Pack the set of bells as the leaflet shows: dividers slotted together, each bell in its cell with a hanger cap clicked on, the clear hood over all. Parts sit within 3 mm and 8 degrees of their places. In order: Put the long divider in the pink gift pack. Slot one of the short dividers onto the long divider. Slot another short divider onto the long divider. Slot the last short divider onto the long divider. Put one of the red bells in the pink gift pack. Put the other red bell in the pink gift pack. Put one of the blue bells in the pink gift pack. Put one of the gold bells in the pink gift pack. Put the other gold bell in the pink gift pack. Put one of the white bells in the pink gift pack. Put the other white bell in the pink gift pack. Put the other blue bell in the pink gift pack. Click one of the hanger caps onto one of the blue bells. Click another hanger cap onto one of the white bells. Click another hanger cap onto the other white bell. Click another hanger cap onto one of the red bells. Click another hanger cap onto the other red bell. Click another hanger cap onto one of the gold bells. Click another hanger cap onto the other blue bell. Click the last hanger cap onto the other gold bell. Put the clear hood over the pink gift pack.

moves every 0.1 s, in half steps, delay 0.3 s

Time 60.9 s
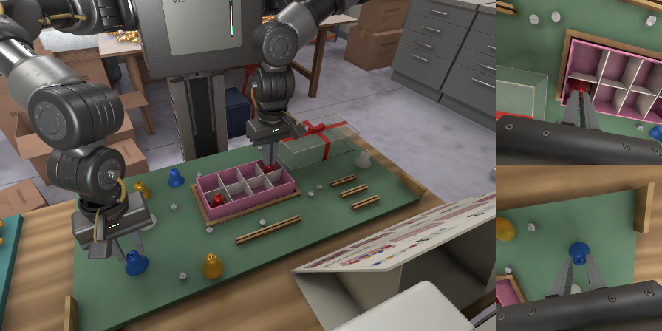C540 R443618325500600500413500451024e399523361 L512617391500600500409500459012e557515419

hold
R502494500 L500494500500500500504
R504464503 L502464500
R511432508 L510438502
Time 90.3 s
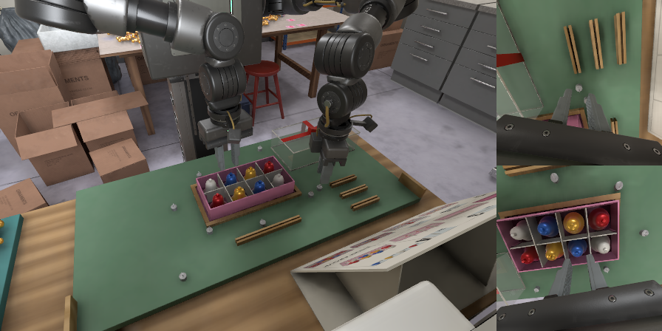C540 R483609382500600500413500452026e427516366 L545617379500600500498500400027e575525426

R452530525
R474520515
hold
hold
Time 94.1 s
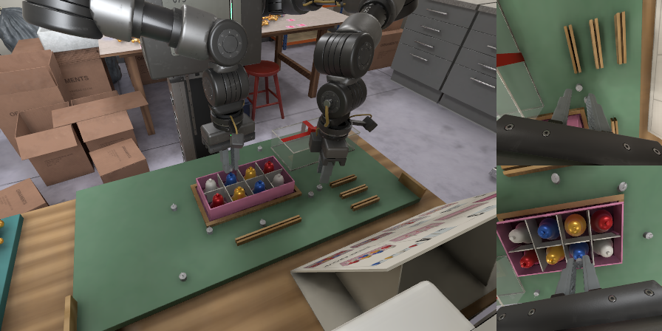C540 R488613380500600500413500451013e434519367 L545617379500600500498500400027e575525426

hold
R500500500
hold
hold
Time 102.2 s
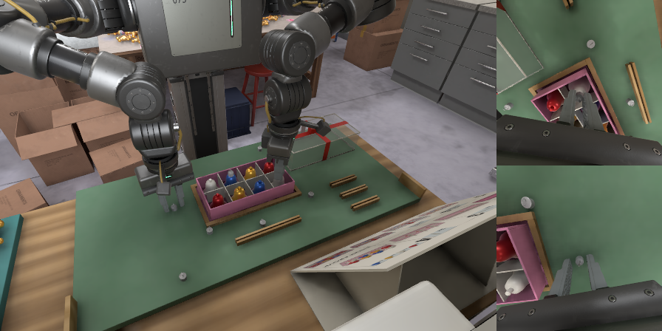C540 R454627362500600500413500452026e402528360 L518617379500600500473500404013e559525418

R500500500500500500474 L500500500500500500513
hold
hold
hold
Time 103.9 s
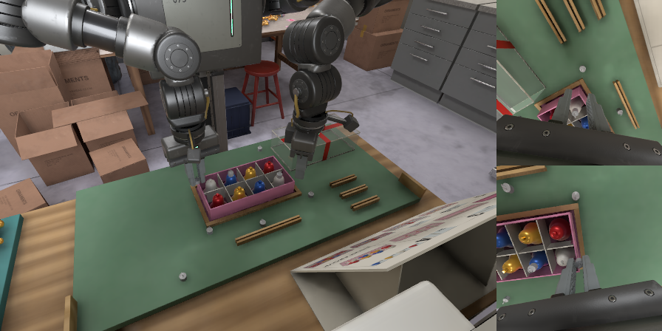C540 R472612372500600500413500451013e418518363 L534613374500600500466500406026e565520422

hold
L500500500
hold
R500504500e504494503
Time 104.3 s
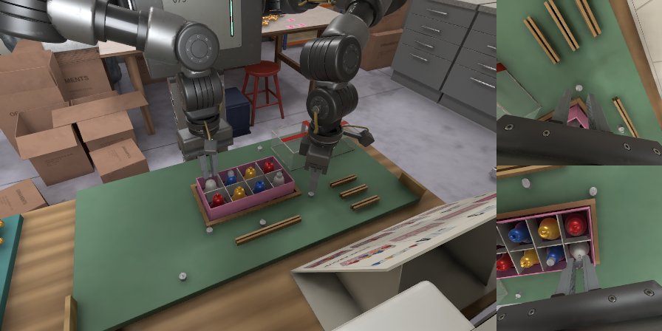C540 R476612374500600500413500452013e421518363 L539617373500600500464500407026e566522421

R500510500e504500501
R500518500
R500522500
R498518500
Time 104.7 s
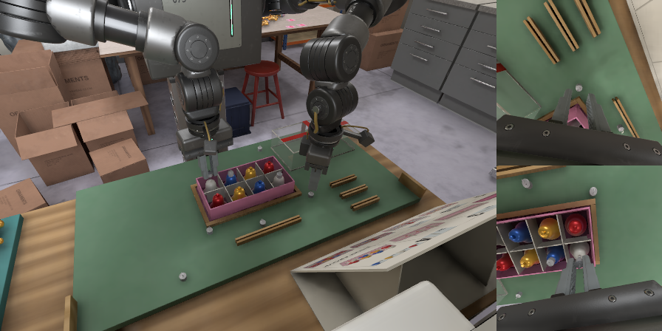C540 R476612374500600500413500452013e422518364 L539618373500600500464500407026e566522422

hold
R500502500 L500500502
hold
hold
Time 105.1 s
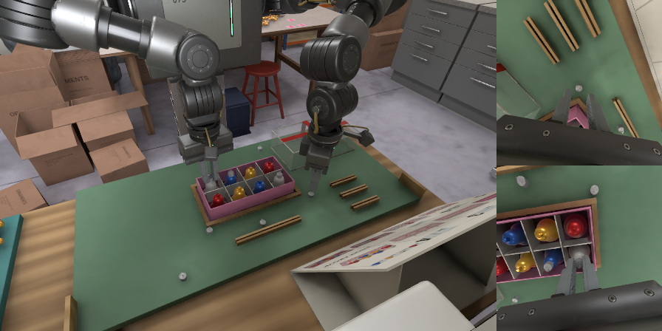C540 R476616374500600500413500451013e422520363 L539617373500600500464500407026e566522422

R500506502
R500514500
R500516500
R500514500
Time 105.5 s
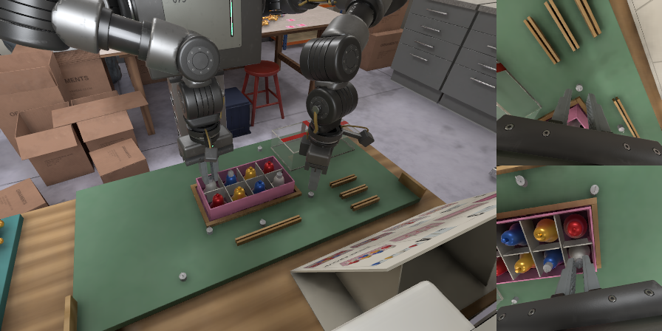C540 R476616374500600500413500451013e422520363 L539617373500600500464500407026e566522422

hold
R500510500
R500494500
R500478500
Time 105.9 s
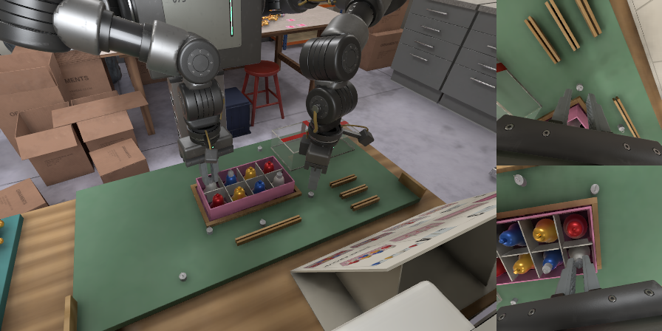C540 R476617374500600499413500452013e422521363 L539617373500600500464500407026e566522422

R500476500
hold
hold
hold
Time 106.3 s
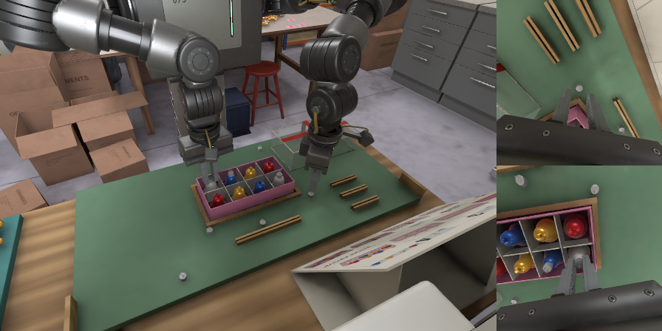C540 R476615374500600500413500451013e422519363 L539618373500600500464500407026e566522422

hold
R500508500 L498516500
R500514502 L496532499
R500516502 L498548502
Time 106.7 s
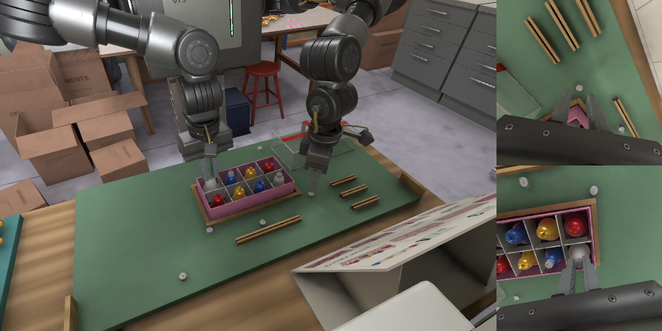C540 R476614374500600500413500451013e422519363 L539617373500600500464500407026e566522422

R500512500 L500546500
L500536500
R500502500 L500520500
hold
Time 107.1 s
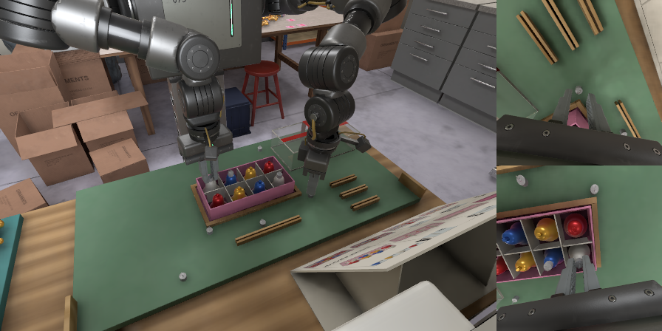C540 R476616374500600500413500451013e422521363 L538624373500600500464500407026e566528420

hold
L500500500
R500500500500500500513 L500500500498500500474
hold
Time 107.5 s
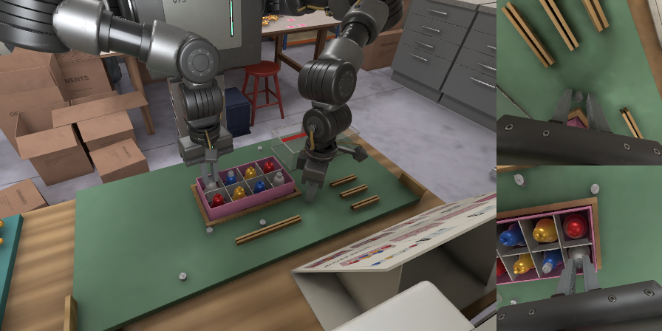C540 R476617374500600500413500451013e422521363 L538628373500600500464500407026e566529420

L500500500500500500500
hold
hold
hold
R500480500 L498482502
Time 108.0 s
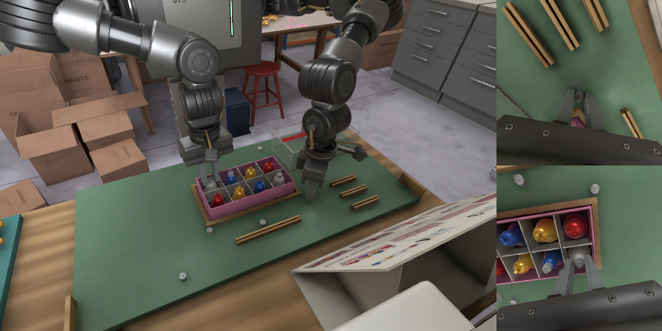C540 R476617374500600500413500451026e422521363 L538628373500600500464500407013e566530420

R500446500 L495452505
R500430488500502500500 L478432516
R501444465500504500500 L454432535
R503478435500506500500 L433446549
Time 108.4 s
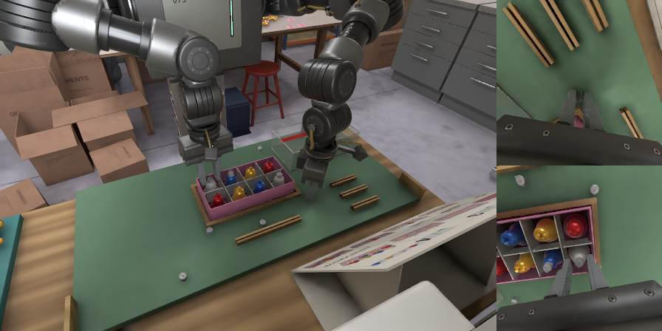C540 R476613374500600500413500451026e421518363 L538624373500600500464500407013e566527421

R505514409500506500500e502508498 L422462553
R504540401500508500500 L422476553
R504546403500508500500 L426480552
R504544421500506500500 L437488546
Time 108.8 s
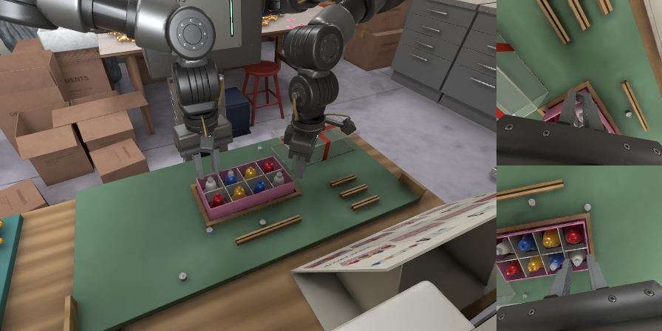C540 R476607364500600500411500454026e420515364 L527613381500600499464499407013e566519422

R502542439498506500500 L451502537
R503532464 L468510524
R502518482
hold
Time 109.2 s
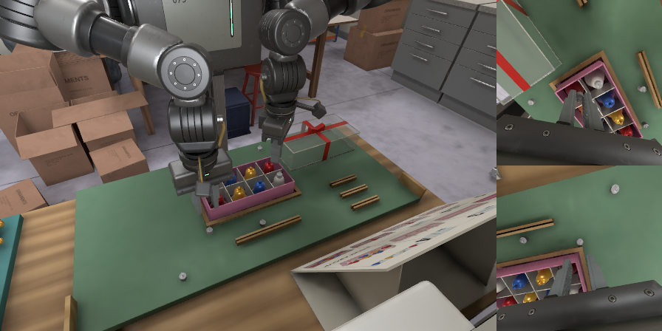C540 R477615347500600501409500459026e423521363 L514611390500600500464500407013e562518420

R500500500
hold
L500500500
L500508500
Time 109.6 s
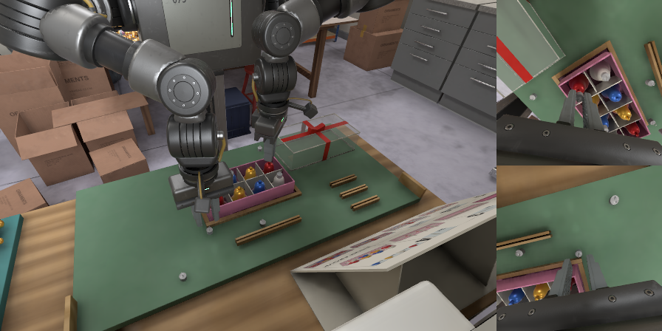C540 R477617345500600500409500459026e424523363 L512612391500600500464500407013e561519420

L500516502
L500522502
L500522500
L500514500
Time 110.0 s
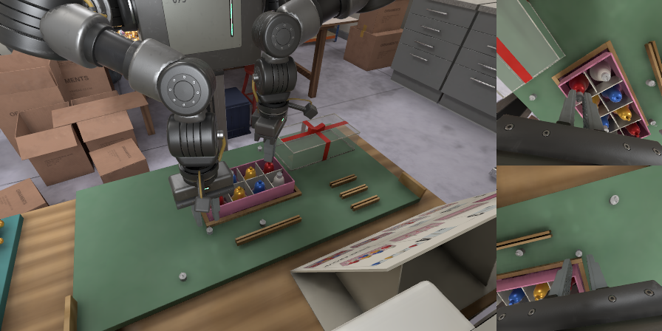C540 R477617345500600500409500459026e424523363 L512613391500600500464500407013e561520419

hold
hold
hold
hold
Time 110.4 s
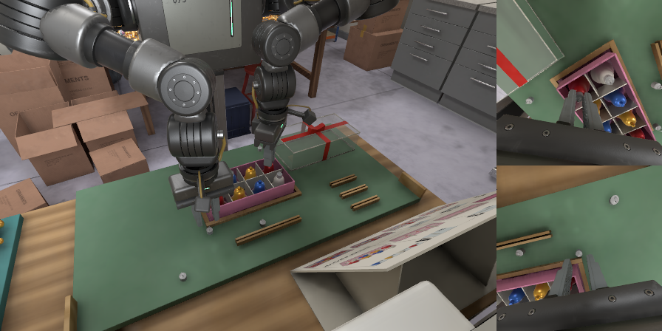C540 R477617345500600500409500459026e424523363 L512616391500600500464500407013e561522419

L500508500
L500514500
L500516500
L500514500
hold
L500510500
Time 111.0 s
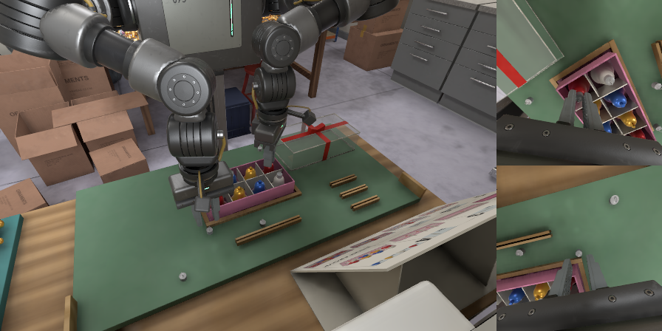C540 R477617345500600500409500459026e424523363 L512617391500600500464500407013e561523419

L500496500
L500480500
L500478500e497478504
L500484502
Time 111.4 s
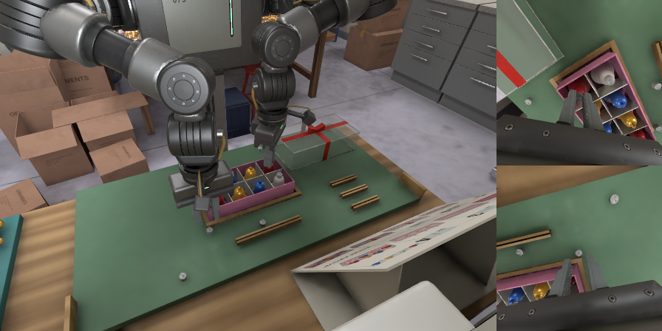C540 R477617345500600500409500459026e424523363 L512617391500600500464500407013e561523419

hold
hold
hold
R502518502 L500508500
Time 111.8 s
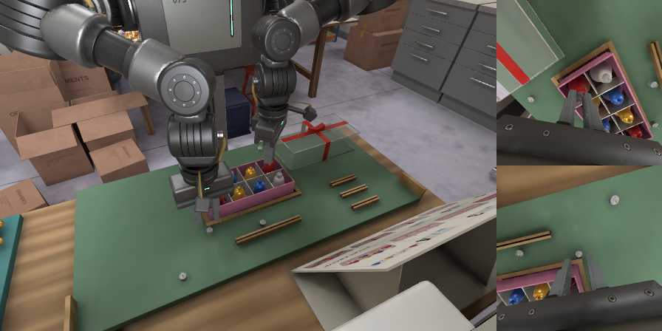C540 R477617345500600500409500459026e424523363 L512614392500600500464500407013e561520419

R502534502 L500514500
R502546502 L500516500
R500546500 L500514500
R500536500
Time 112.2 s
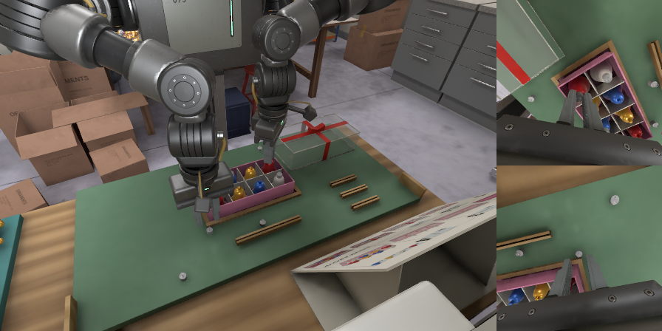C540 R477619345500600500409500459026e424525363 L512615392500600500464500407013e561521419

R500520500
hold
hold
hold
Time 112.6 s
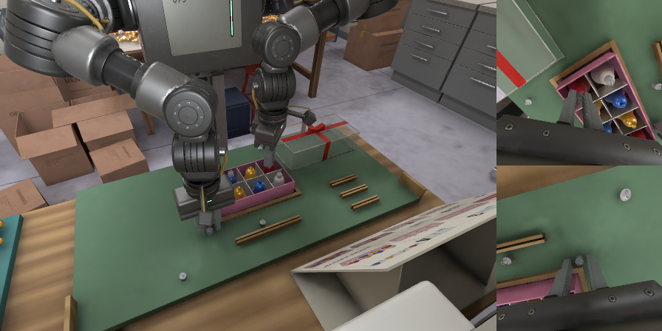C540 R477627345500600500409500459026e425530362 L512617391500600500464500407013e561522419

R500500500500500500474 L500500500500500500513
hold
hold
hold
hold
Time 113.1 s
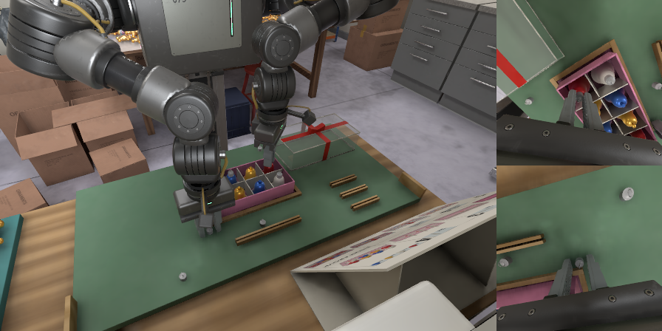C540 R477628345500600500409500459019e425530362 L512617391500600500464500407015e561522419

hold
R500484500 L500480500
R500454500 L500448500
R503430513 L497432516
R507424534 L493446545
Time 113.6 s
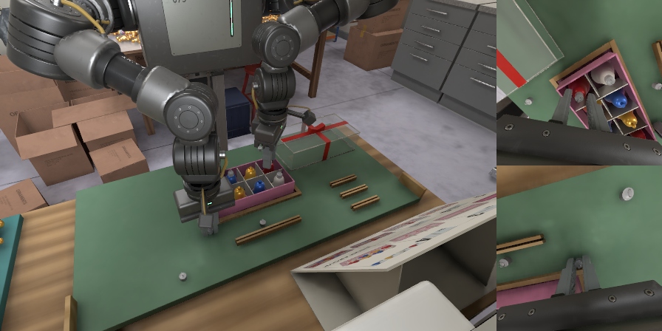C540 R477627345500600500409500459013e425530362 L512616391500600500464500407026e561521419

R511438555e498450510 L486480575
R515458566e502464509 L484510595
R515478566 L484530599
R511496553 L484538595e500522492
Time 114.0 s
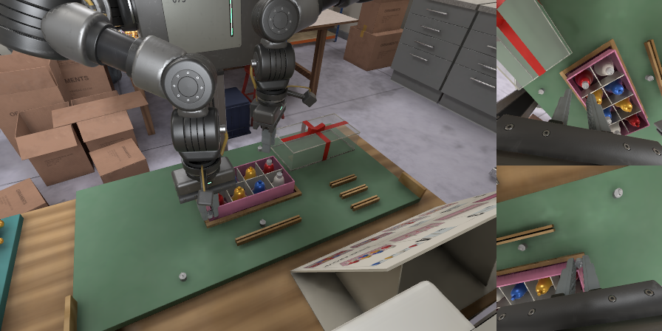C540 R479614351500600499409500459013e423521363 L511606399500600499464499407026e563515422

R507504534 L486542575e490524488
L489544551
R501502506 L494538527
L498520512
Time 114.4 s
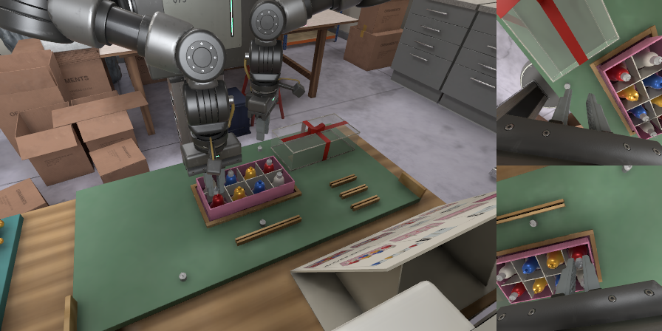C540 R481611361500600500409500459013e425518364 L508613417500600499464499407026e563518421

hold
R500500500
hold
R500502500
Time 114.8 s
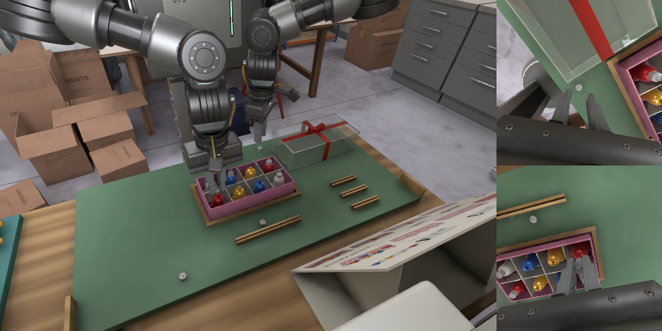C540 R481612362500600500409500459013e425518364 L507618420500600500464500407026e562522419

R500508500
R500516500
R500522500
R500522500
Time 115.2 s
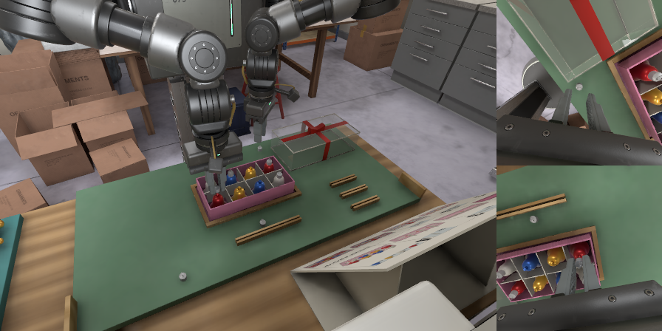C540 R481612362500600500409500459013e425519364 L507618420500600500464500407026e562522419

hold
R500504500
hold
hold
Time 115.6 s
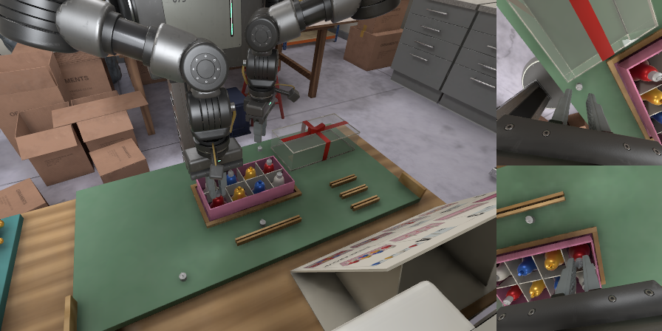C540 R481616362500600500409500459013e426522364 L507617420500600500464500407026e562522419

R500506500
R500512500
R500516500
R500518500
hold
R500510500
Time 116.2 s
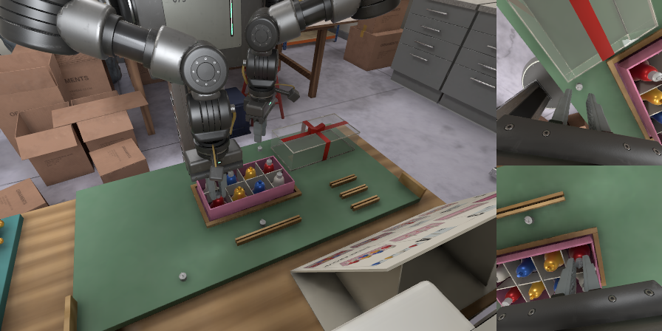C540 R481617362500600500409500459013e426522364 L507617421500600500464500407026e562522419

R500496500
R500480500
R500478500
hold
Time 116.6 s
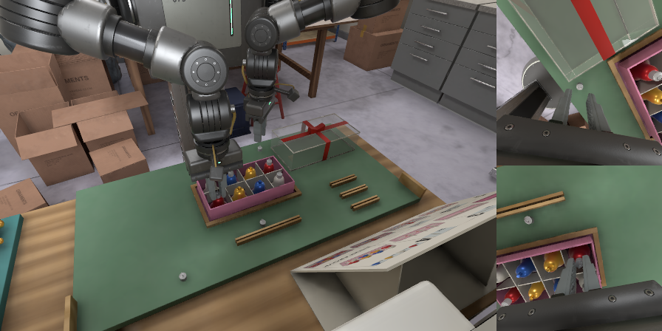C540 R481617362500600499409500459013e426522364 L507617421500600500464500407026e562523419

hold
R500498500
hold
R500504500 L500510498
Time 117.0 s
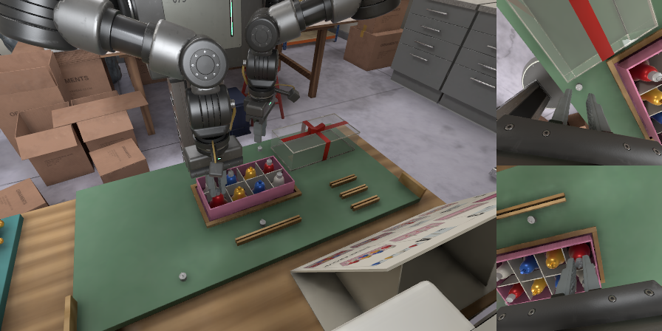C540 R481614362500600500409500459013e425520364 L507617420500600500464500407026e562522419

R500512502 L502526500
R500516500 L502540500
R500514500 L500548500
R500510500 L500542498
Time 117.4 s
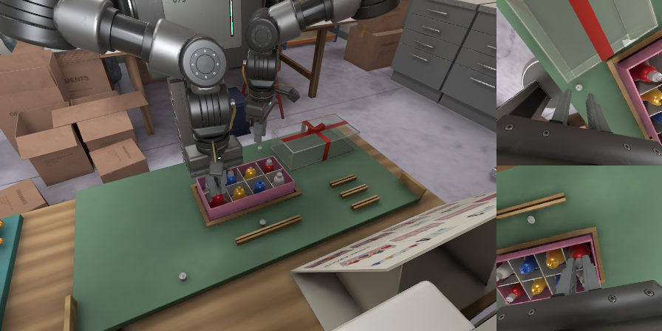C540 R481614362500600500409500459013e425521364 L507619420500600500464500407026e562524419

L500528500
L500512500
hold
hold
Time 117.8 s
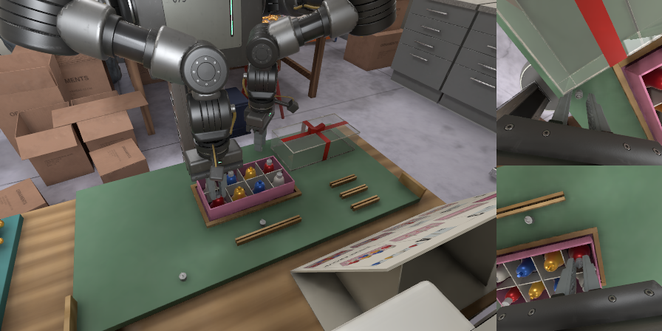C540 R481617362500600500409500459013e426522363 L507627420500600500464500407026e562532418

R500500500500500500513 L500500500500500500474
hold
hold
hold
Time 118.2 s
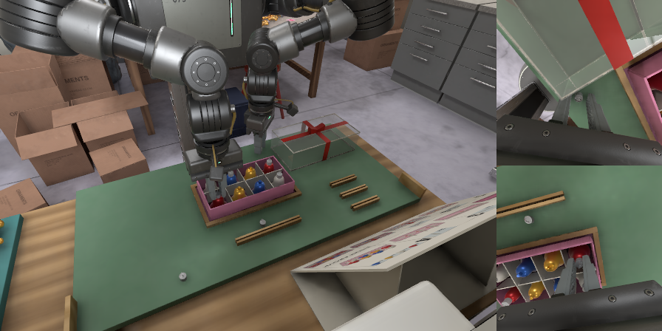C540 R481617362500600500409500459015e426522363 L507628420500600500464500407026e562532418

hold
hold
R500494500 L498496498
R500464500 L497476487
R497436493 L492454468
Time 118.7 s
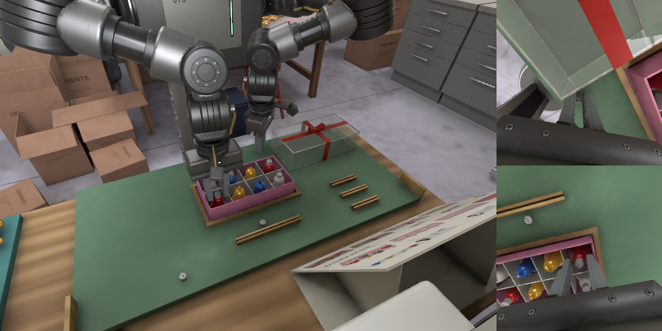C540 R481617362500600500409500459026e426522363 L507628420500600500464500407013e562532418

R487442465 L488446440
R478472430 L482452419
R469504402 L479460404
R467522393 L478464399e461466492
